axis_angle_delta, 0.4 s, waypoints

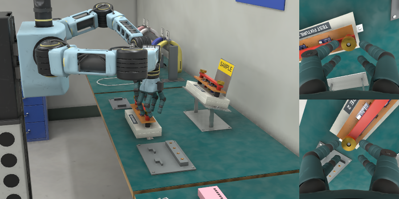R 424 -116 904, 0 0 -100, 79 61 -1, 38, tips 18 -27 131, 19 27 131, -19 27 131, -19 -27 131. L 429 84 903, 0 0 -100, 29 96 0, 38, tips 18 27 131, 19 -27 131, -19 -26 131, -19 27 131. Base. Camera 81 -1548 1436, 22 92 -31, 97 -23 0

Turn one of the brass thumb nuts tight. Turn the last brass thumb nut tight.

right position: 0.4 0.5 -0.1; rotation: 0.00 0.00 1.00 23.0; gripper: 3.8; thumb: 0.0 0.0 0.0; index: 0.0 0.0 0.0; middle: 0.0 0.0 0.0; ring: 0.0 0.0 0.0
left position: 0.1 0.8 -0.1; rotation: 0.00 0.00 1.00 22.9; gripper: 3.8; thumb: 0.0 0.0 0.0; index: 0.0 0.0 0.0; middle: 0.0 0.0 0.0; ring: 0.0 0.0 0.0
base: 0.0 0.0 0.0
